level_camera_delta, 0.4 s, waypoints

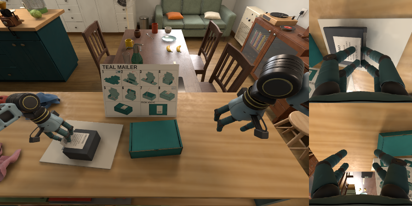R 251 388 270, 0 98 17, -100 0 0, 60, tips 18 -38 131, 19 39 131, -19 39 131, -19 -39 131. L -391 562 320, 23 97 -2, -97 23 9, 11, tips 19 8 131, 19 -19 131, -19 -8 132, -19 7 132. Base. Head 0 47. Camera 671, 0 73 68, 100 0 0

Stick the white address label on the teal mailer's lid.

R500500500t500500500i500500500m500500500r500500500 L509486499501500504489t500478486i500534481m500534474r500466475 B500500500
